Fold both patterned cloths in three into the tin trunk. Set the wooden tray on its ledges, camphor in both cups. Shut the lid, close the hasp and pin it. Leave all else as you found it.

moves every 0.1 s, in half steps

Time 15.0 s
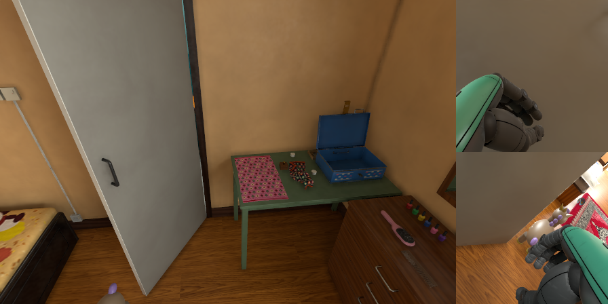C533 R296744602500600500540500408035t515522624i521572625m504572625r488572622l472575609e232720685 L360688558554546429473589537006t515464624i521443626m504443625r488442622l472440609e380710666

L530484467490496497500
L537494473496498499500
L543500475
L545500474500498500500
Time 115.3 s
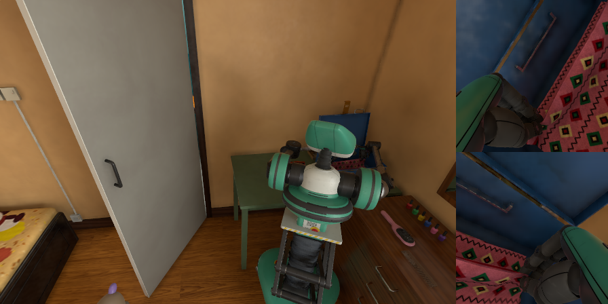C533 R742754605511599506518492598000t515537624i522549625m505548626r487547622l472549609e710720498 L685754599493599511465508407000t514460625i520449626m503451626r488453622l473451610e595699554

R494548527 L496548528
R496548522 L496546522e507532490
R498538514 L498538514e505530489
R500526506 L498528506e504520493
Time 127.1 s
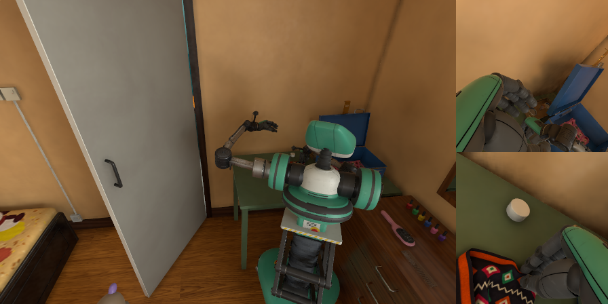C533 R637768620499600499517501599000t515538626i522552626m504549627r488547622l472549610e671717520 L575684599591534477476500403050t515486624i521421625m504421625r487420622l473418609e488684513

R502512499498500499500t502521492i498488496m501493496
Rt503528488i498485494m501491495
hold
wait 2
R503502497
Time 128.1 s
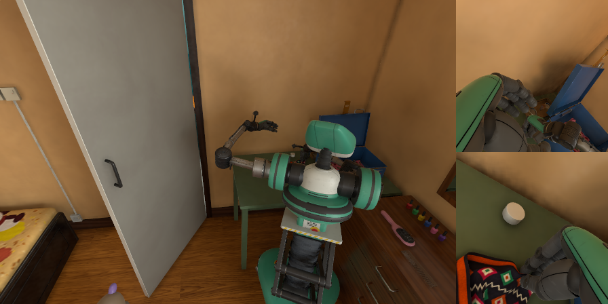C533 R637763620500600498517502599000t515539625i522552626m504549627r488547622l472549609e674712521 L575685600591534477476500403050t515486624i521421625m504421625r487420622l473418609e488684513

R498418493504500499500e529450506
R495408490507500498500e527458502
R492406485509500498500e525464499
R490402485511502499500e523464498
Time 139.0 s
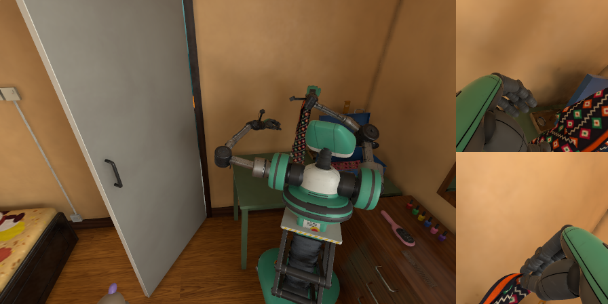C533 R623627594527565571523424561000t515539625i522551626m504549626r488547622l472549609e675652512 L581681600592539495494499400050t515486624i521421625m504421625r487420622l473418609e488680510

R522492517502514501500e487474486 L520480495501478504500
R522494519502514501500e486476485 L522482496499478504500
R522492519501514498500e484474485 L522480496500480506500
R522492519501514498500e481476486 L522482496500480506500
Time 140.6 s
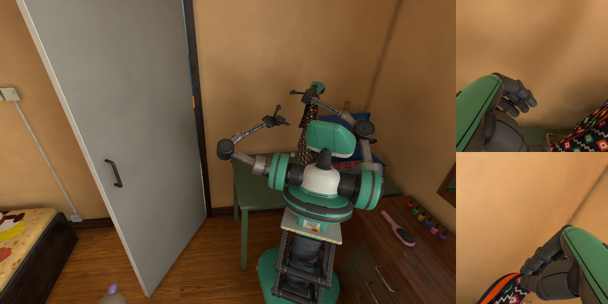C533 R634625603543564563536423553000t515539625i522551626m504549626r488547622l472549609e665644507 L591673599585547524527501404050t515486624i521421625m504421625r487420622l473418609e491671513

hold
hold
R498496499
hold
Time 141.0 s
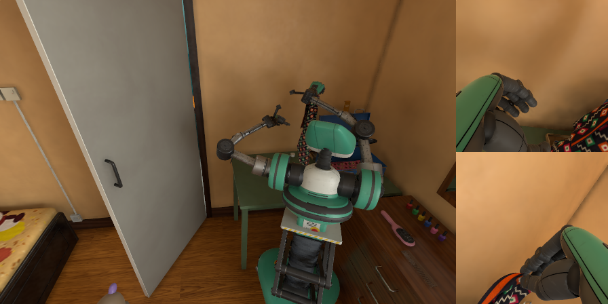C533 R634625603543564563536423553000t515539625i522551626m504549626r488547622l472549609e665644507 L591673599585547524527501404050t515486624i521421625m504421625r487420622l473418609e491671513

hold
R501500498
hold
hold
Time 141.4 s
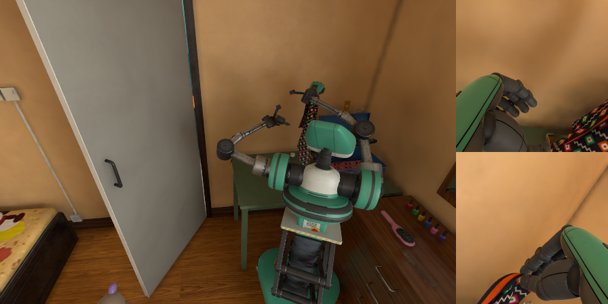C533 R634625603543564564536423553000t515539625i522551626m504549626r488547622l472549609e665644507 L591673599585547524527501404050t515486624i521421625m504421625r487420622l473418609e491671513

hold
hold
hold
hold
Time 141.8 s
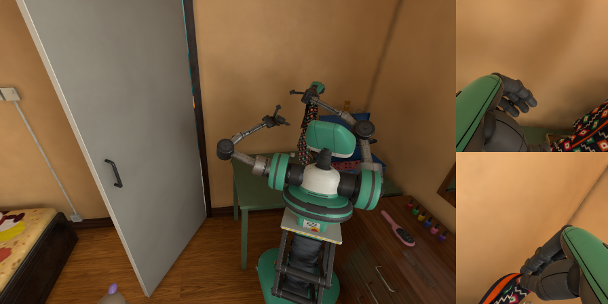C533 R634625603543564563536423553000t515539625i522551626m504549626r488547622l472549609e665644507 L591673599585547524527501404050t515486624i521421625m504421625r487420622l473418609e491671513

hold
hold
hold
hold
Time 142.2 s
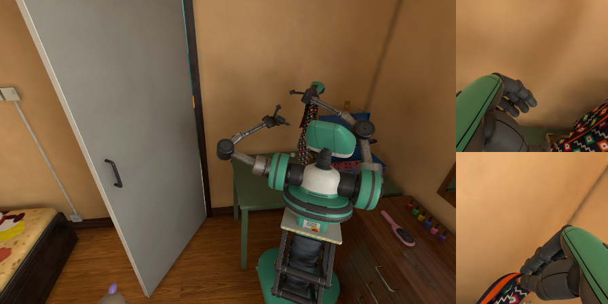C533 R634625603543564563536423553000t515539625i522551626m504549626r488547622l472549609e665644507 L591673599585547524527501404050t515486624i521421625m504421625r487420622l473418609e491671513

hold
hold
hold
hold
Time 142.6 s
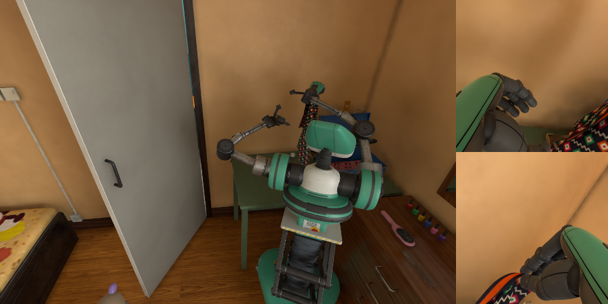C533 R634625603543564563536423553000t515539625i522551626m504549626r488547622l472549609e665644507 L591673599585547524527501404050t515486624i521421625m504421625r487420622l473418609e491671513

hold
hold
hold
hold
L507502496500492500500t500496500i500503500m500503500r500503500l500503500
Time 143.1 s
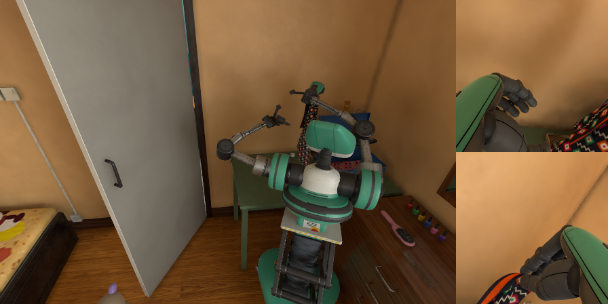C533 R634625603543564563536423553000t515539625i522551626m504549626r488547622l472549609e665644507 L591673599585547524527501404050t515486624i521421625m504421625r487420622l473418609e491671513

L518506495501486498500i500501500m500501500r500505500l500505500
L531508492502476494500t500489499i500505499m500502499
L538510490504468493500t500500501i500501500m499500500
L545510488504466493500t500493499i500504500m500503500
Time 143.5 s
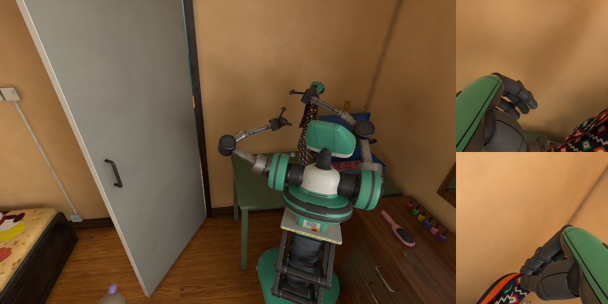C533 R633625603543564563536423553000t515539625i522551626m504549626r488547622l472549609e665644507 L597674598581544539542501409040t515479624i521425625m504423625r487425622l473423609e495664516

L549510489504466493500t500502501i500501501m500501501
L547510489504468493500t500495499i500502500m500501500e573416534
L547510489504470493500t500503500i500499500m500501500e563464564
L542510491504474495500i500499500e548518591
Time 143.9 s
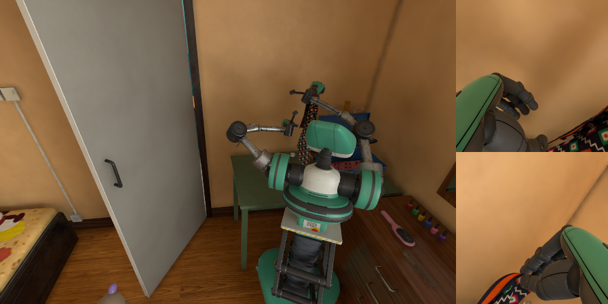C533 R634624603543564564536423553000t515539625i522551626m504549626r488547622l472549609e665643507 L606676597572539558562501422037t515477624i521426625m504425625r487425622l473423609e508648524

L532510497504478495500i500499500e539556601
L527508500504480495500e540568597
L526506505502482494500i500501500e544564584
L528508517501486496500e544544563
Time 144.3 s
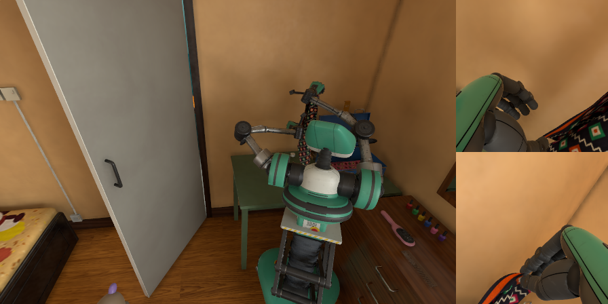C533 R633625603543564563536423553000t515539625i522551626m504549626r488547622l472549609e665643507 L613678597564535569573500432040t515480624i521425625m504426625r487425622l473423609e517660544

L531510528501492498500e543526544
L531510536e537514530
L525508536
L517506528
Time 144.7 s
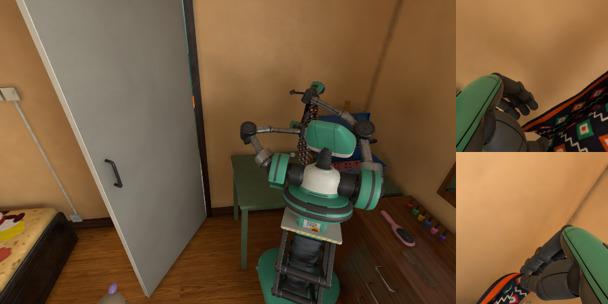C533 R634625603543564563536423553000t515539625i522551626m504549626r488547622l472549609e665643507 L619680604561535571576500435039t515480624i521426625m504426625r487425622l473423609e525664551

L512504516
hold
hold
hold
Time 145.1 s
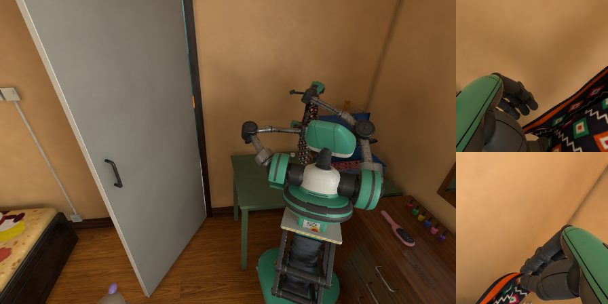C533 R634625603543564563536423553000t515539625i522551626m504549626r488547622l472549609e665643507 L620681606561535571576500435039t515480624i521426625m504426625r487425622l473423609e527664552

L500498500
hold
hold
hold
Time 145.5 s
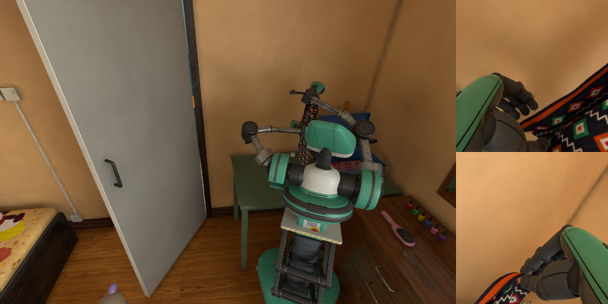C533 R634625603543564563536423553000t515539625i522551626m504549626r488547622l472549609e665643507 L620680606562535571576500435039t515480624i521426625m504426625r487425622l473423609e527663552

hold
hold
hold
hold
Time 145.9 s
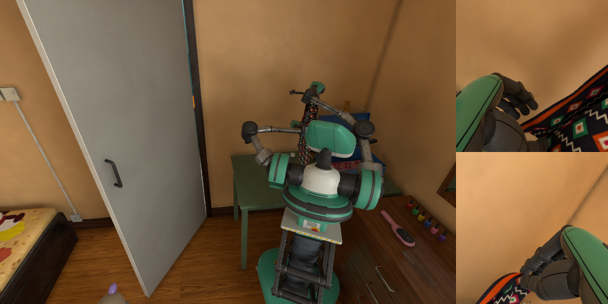C533 R634625603543564563536423553000t515539625i522551626m504549626r488547622l472549609e665643507 L620680606562535571576500434039t515480624i521426625m504426625r487425622l473423609e527663552

Lt500499500i500502500m500501500r500502500l500502500
Lt500496500i500505500m500505500r500505500l500505500
Li500505500r500505500l500505500
Lt500496500i500505500m500505500r500505500l500505500
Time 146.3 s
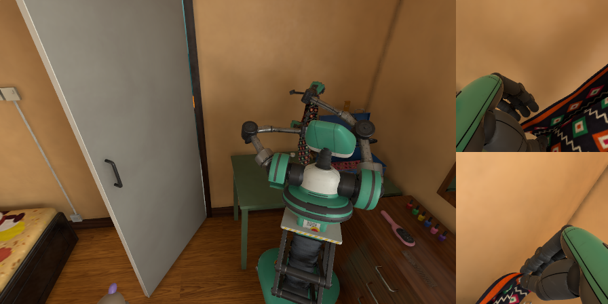C533 R634625603543564563536423553000t515539625i522551626m504549626r488547622l472549609e665643507 L620680606562535571576500434032t515477624i521430625m504430625r487430622l473427609e527663552

Lt500497500i500505500m500505500r500505500l500505500
Lt500497500i500505500m500505500r500505500l500505500
Lt500497500i500505500m500505500r500505500l500505500
Lt500497500i500505500m500505500r500505500l500505500
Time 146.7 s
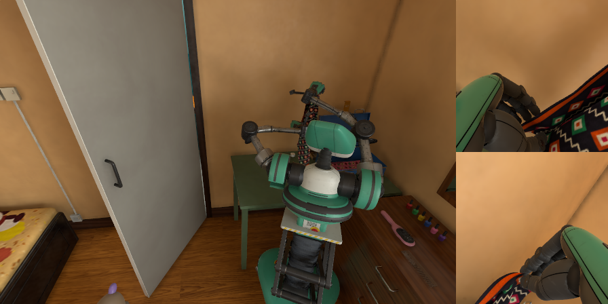C533 R634625603543564563536423553000t515539625i522551626m504549626r488547622l472549609e665643507 L620680606562535571576500434024t515474624i521436625m504435625r488435622l473433609e527663552

Lt500496500i500505500m500505500r500505500l500505500
Lt500496500i500505500m500505500r500505500l500505500
Lt500496500i500505500m500505500r500505500l500505500
Lt500496500i500506500m500505500r500505500l500505500
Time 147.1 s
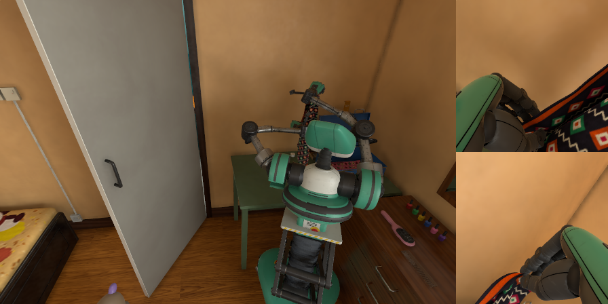C533 R634625603543564563536423553000t515539625i522551626m504549626r488547622l472549609e665643507 L620680606562535571576500434012t515469624i521443626m504442625r487442622l473440609e527663552

Lt500496500i500506500m500505500r500505500l500505500
Lt500496501i500506500m500505500r500505500l500505500
Lt500496500i500506499m500505500r500505500l500505500
Lt500495500i500505499m500505500r500506500l500505500
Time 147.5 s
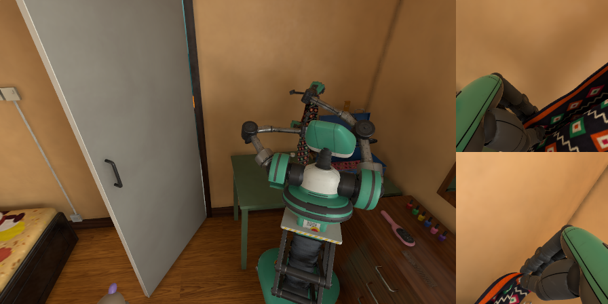C533 R634625603543564563536423553000t515539625i522551626m504549626r488547622l472549609e665643507 L620680606562535571576500434001t516465625i521450626m504448626r487449622l472447609e527663552

Lt499494500m500505500l500504500
Lt499493500l500503500
Lt500491499
Lt501489497i499506498m500503498
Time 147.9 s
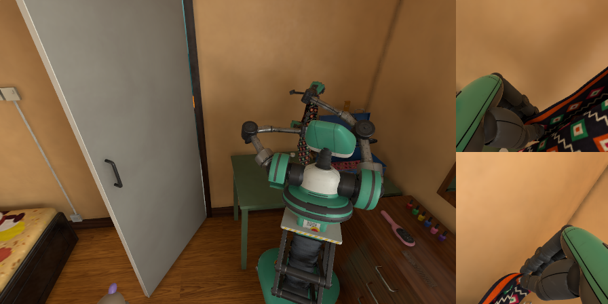C533 R634625603543564563536423553000t515539625i522551626m504549626r488547622l472549609e665643507 L620680606562535571576500434000t515463626i521449626m504452626r487453622l472451609e527663552

Lt502481493i499511496m500506497
Lt503473488i498516493m501508495
hold
Lt503474489
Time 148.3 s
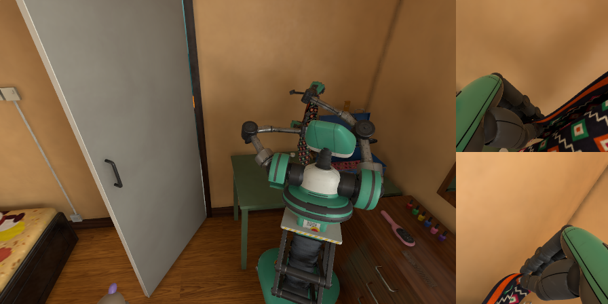C533 R634625603543564563536423553000t515539625i522551626m504549626r488547622l472549609e665643507 L620680606562535571576500434000t514460625i524451625m504452626r487453622l472451609e527663552

hold
hold
hold
hold
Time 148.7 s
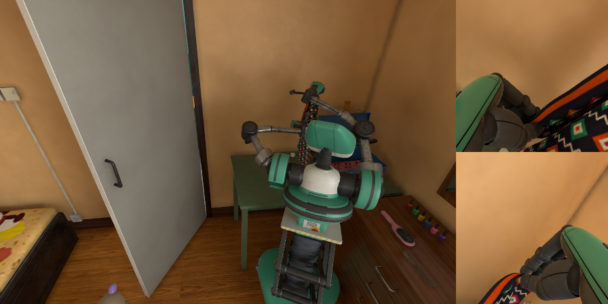C533 R634625603543564563536423553000t515539625i522551626m504549626r488547622l472549609e665643507 L620680606562535571576500434000t514460625i524452625m504451626r487453622l472451609e527663552

hold
hold
hold
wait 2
R497498497 L490498497500506500500
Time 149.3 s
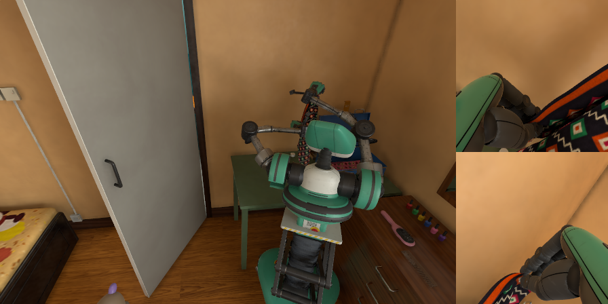C533 R634625603543564563536423553000t515539625i522551626m504549626r488547622l472549609e665643507 L620680606562535571575500434000t514460625i524452625m504451626r487453622l472451609e527663552

R492498493498498499500 L481494494502514501500
R485498487498496499500 L467490492502524501500
R482498484498496499500e501490490 L459488490502532501500
R482498482498496501500e500486487 L453488488504536501500
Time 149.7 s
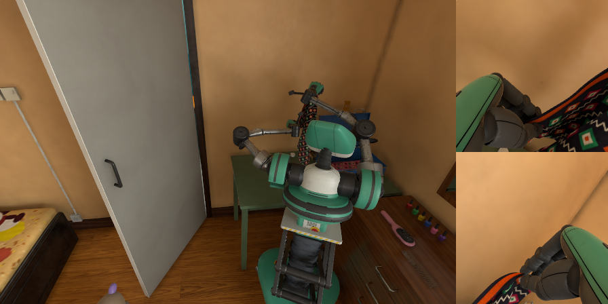C533 R631625601541565564535424555000t515539625i522551626m504549626r488547622l472549609e665642506 L614679604574534558562501422000t514460625i524452625m504451626r487453622l472451609e514669545

R482498482496496501500e498486487 L454488487504538501500
R482500482496494501500 L456488487504538501500
R482500484 L455488489504536501500
R484500485496496501500 L455488489502536501500
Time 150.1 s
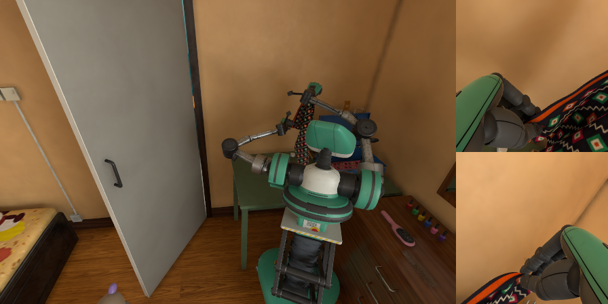C533 R627625597539567563533426558000t515539625i522551626m504549626r488547622l472549609e665640505 L605676601586534538539504408000t514459625i524452625m504451626r487453622l472451609e498681532

R482498484496496499500 L457488490502538501500
R482498484496494499500 L457488490504538499500
R482498484498494501500 L457488490504536499500
R484498483498496501500e496490491 L457488492504536501500
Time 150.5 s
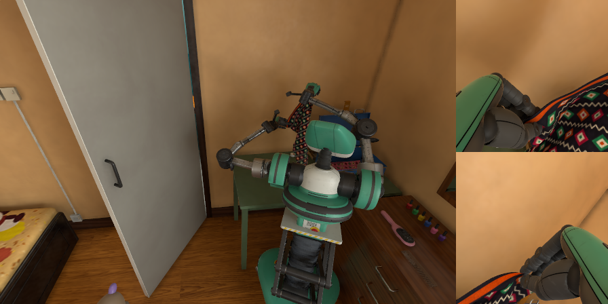C533 R623625594536568563531427561000t515539625i522551626m504549626r488547622l472549609e665640504 L596674598593533515514506401000t514459625i524452625m504451626r487453622l472451609e491691521

R484498483498496501500e496486486 L457488490504536501500
R482498484496496499500e496488484 L457486490504538501500
R482500484496496499500e495490488 L462486489504536501500
R485500487498496501500e496492493 L469490491504530501500
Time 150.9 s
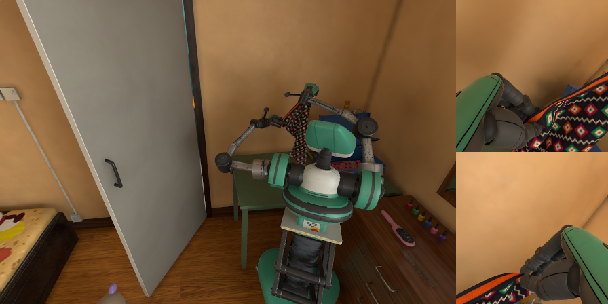C533 R619625591535570563529428564000t515539625i522551626m504549626r488547622l472549609e664637501 L588671595594533493489508401000t514459625i524452625m504450626r487453622l472451609e489695517

R490500491498496501500 L479494492502522501500
L489496495502512501500
hold
hold
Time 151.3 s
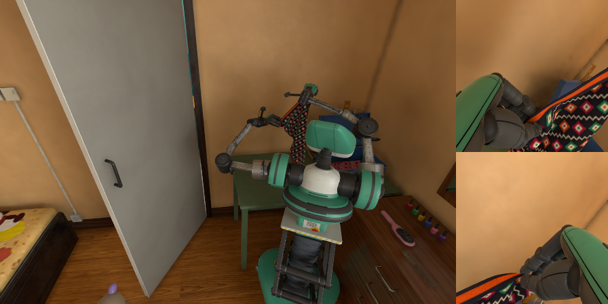C533 R618625590534570563528429565000t515539625i522551626m504549626r488547622l472549609e664637501 L586671594593534486482509402000t514459625i524452625m504450626r487453622l472451609e489695516

hold
hold
hold
L502500499
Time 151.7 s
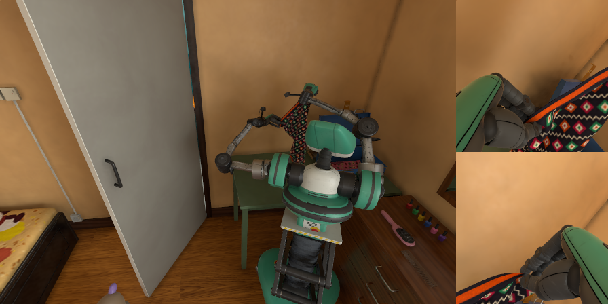C533 R618625590534570563528429565000t515539625i522551626m504549626r488547622l472549609e664637501 L586671594593534486482509402000t514459625i524452625m504450626r487453622l472451609e489695516

hold
hold
hold
hold
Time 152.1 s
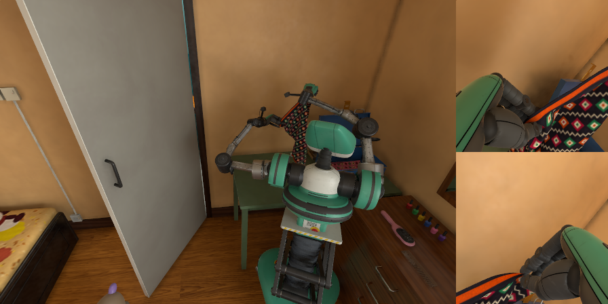C533 R618625590534570563528429565000t515539625i522551626m504549626r488547622l472549609e664637501 L586671594593534486482509402000t514459625i524452625m504450626r487453622l472451609e489695516

hold
hold
hold
hold
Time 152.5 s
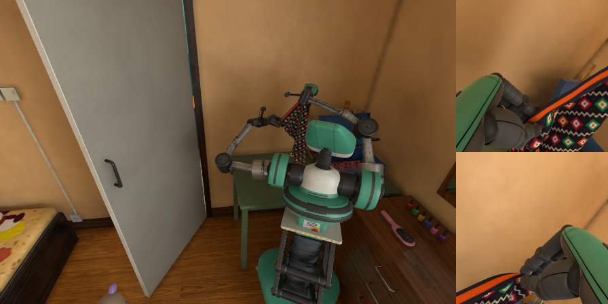C533 R618625590534570563528429565000t515539625i522551626m504549626r488547622l472549609e664637501 L586671594593534486482509402000t514459625i524452625m504450626r487453622l472451609e489695516

Le503508503
Le506516508
Le504520507
L502498501e504518507
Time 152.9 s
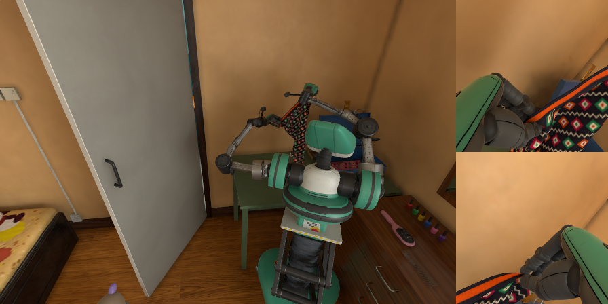C533 R618625590534570563528429565000t515539625i522551626m504549626r488547622l472549609e664637501 L586671594593534486482509402000t514459625i524452625m504450626r487453622l472451609e490698518

L502502501498502499500e509520513
Le509522513
L501498498e511528514
Le511532514
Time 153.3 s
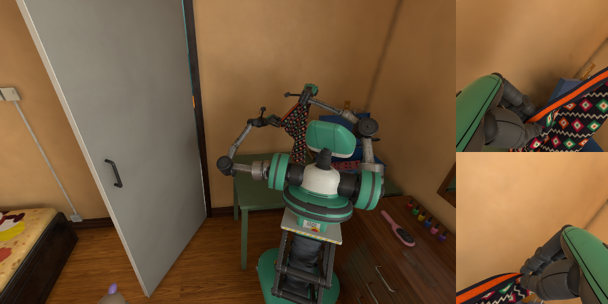C533 R618625590534570563528429565000t515539625i522551626m504549626r488547622l472549609e664637501 L586671594593534486482509402000t514459625i524452625m504450626r487453622l472451609e492703520

Le514532517
Le519540520
L501498498e526546524
Le532550526
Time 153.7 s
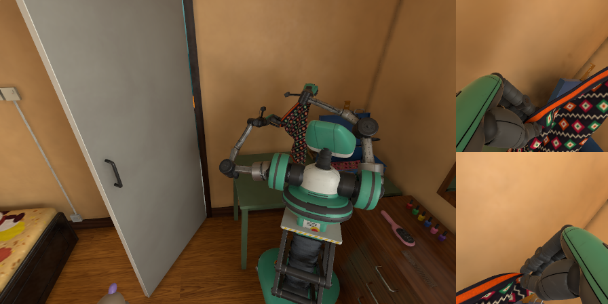C533 R618625590534570563528429565000t515539625i522551626m504549626r488547622l472549609e664637501 L586671594593534486482509402000t514459625i524452625m504450626r487453622l472451609e495711524

L502500499e539554530
Le546556534
Le554556537
Le562554537
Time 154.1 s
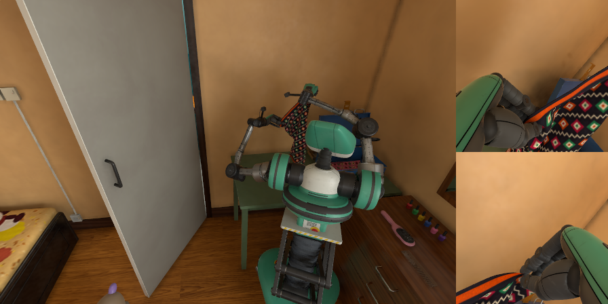C533 R618625590534570563528429565000t515539625i522551626m504549626r488547622l472549609e664637501 L586671594593534486482509402000t514459625i524452625m504450626r487453622l472451609e505722531

L502498499e568550539
Le556536531
hold
hold
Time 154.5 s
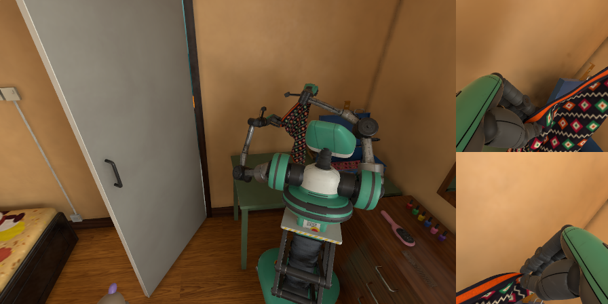C533 R618625590534570563528429565000t515539625i522551626m504549626r488547622l472549609e664637501 L586671594593534486482509402000t513459625i524452625m504450626r487453622l472451609e515730537

hold
hold
hold
hold
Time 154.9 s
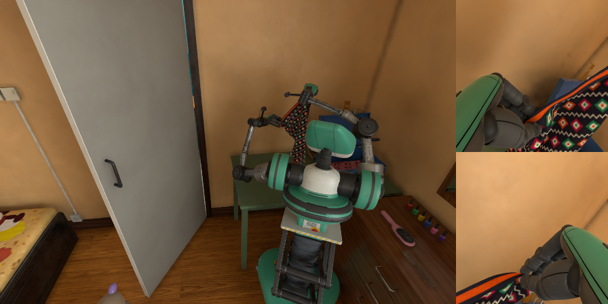C533 R618625590534570563528429565000t515539625i522551626m504549626r488547622l472549609e664637501 L586671594593534486482509402000t513459625i524452625m504450626r487453622l472451609e515730537

hold
hold
hold
hold
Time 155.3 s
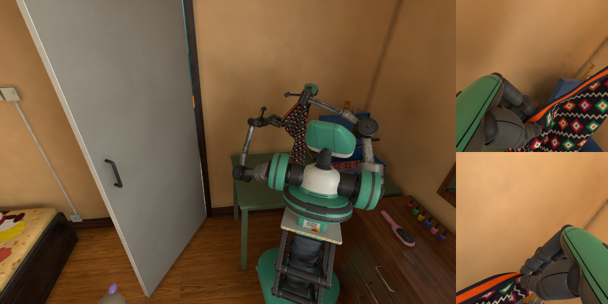C533 R618625590534570563528429565000t515539625i522551626m504549626r488547622l472549609e664637501 L586671594593534486482509402000t513459625i524452625m504450626r487453622l472451609e515730537

hold
R504498499 L501494498503500503500
R509496496 L502488499505500506500
R514496496 L504478499508500509500
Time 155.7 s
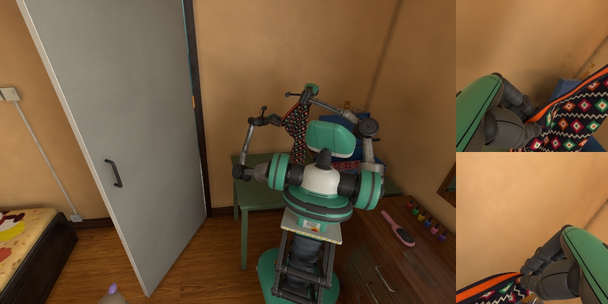C533 R619624590534570563528429565000t515539625i522551626m504549626r488547622l472549609e664637501 L586670594592536487482510402000t513459625i524452625m504450626r487453622l472451609e515728537

R520496495500498500500 L506468500513500514500
R527494493498498499500 L508456500518498518500
R533492493498498501500 L510450501521498521500
R538492492496496501500 L513442500522496525500
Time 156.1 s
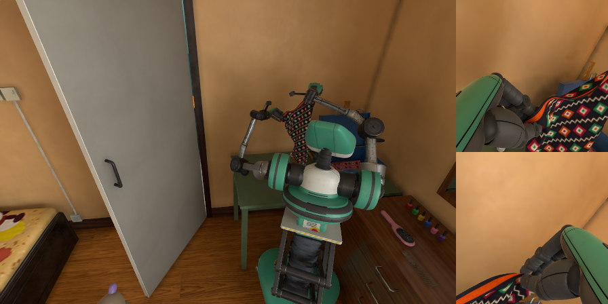C533 R625623589532571563527430566000t515539625i522551626m504549626r488547622l472549609e670637500 L588661595586550493480521404000t513459625i524452625m504450626r487453622l472451609e512718542

R542492491 L515436498525496528500
R545490490498496499500e544496486 L515432498527496529500
R545490490498496501500e544498484 L515432498528498527500
R546490491496496501500e542500485 L515432498528498527500
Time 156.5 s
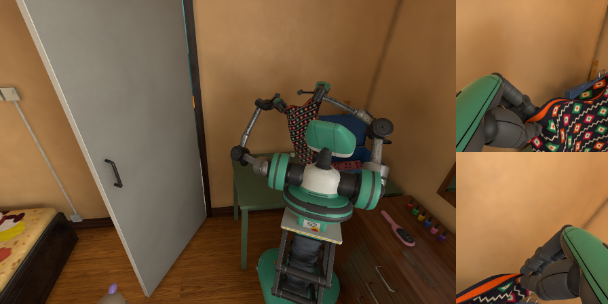C533 R634621587530572562525431568000t515539625i522551626m504549626r488547622l472549609e679636497 L590648595574567506477534409000t513459624i524452625m504450626r487453622l472451609e513701548

R544492492496496501500e539506486 L515436498527496529500
R545490490498496499500 L517434499528496527500
R548490491498496499500 L520438495526498526500
R553490490496496501500 L529444492524498524500
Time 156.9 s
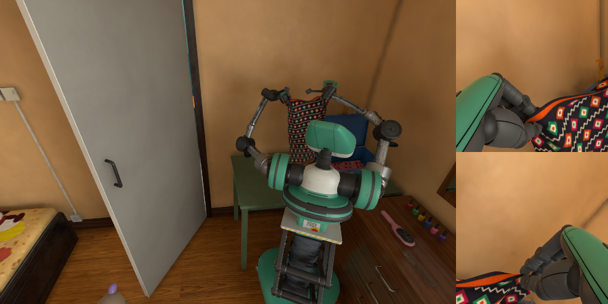C533 R642620585529573562523432570000t515539625i522551626m504549626r488547622l472549609e687638495 L593637596561577519471544415000t513458624i524452625m504450626r487453622l472451609e522688555

R559492492496496501500 L538450490522498523500
R565492492498496501500 L550458487519498520500
R571494492498496501500e551514475 L558466486516498515500
R578496491498496499500e552516471 L570476481513498512500
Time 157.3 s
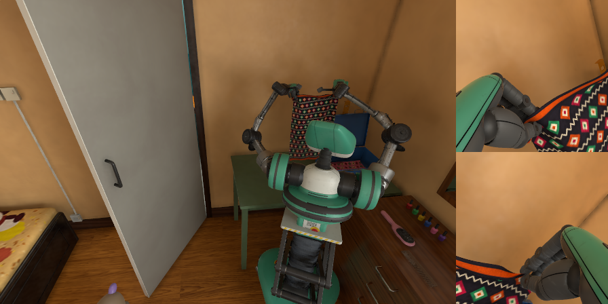C533 R657618584526575561521434572000t515539625i522551626m504549626r488547622l472549609e697640491 L604628594548582531465551421000t514458624i524452625m504450626r487453622l472451609e531677558

R583496493498496499500e552520473 L577480479510498509500
R585496494496496501500e549524475 L584484477508498507500
R587496494496496501500e547524474 L586486475508500507500
R590498493498496499500e545524474 L586488475508500507500
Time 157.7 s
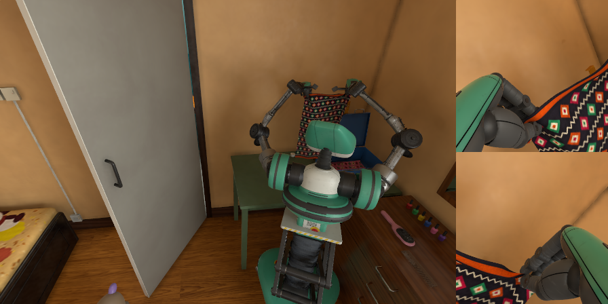C533 R673618582525576560519435574000t515539625i522551626m504549626r488547622l472549609e707645485 L619625590544582536463553424000t514458624i524452625m504450626r487453622l472451609e543670560

R590496493498496499500e541526472 L586488475508500507500
R590496493498496501500e534524477 L586488475508498509500
R587496494498496501500e531524478 L588488476508498509500
R587496494498496499500e529524479 L588486476508500507500
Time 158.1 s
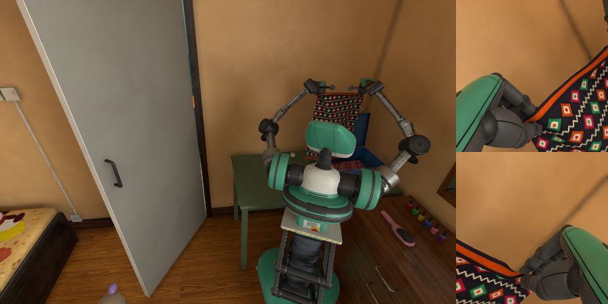C533 R692617581523577560517437575000t515539625i522551626m504549626r488547622l472549609e715650480 L637623585538583541460555426000t514458624i524452625m504450626r487453622l472451609e556662559

R588496492498496499500e525520480 L586488475508500507500
R588496492496496501500e520518483 L584490475508500507500
R588496492498496499500e518518487 L586488475508500507500
R590496493498496499500e515512486 L586486475508498507500
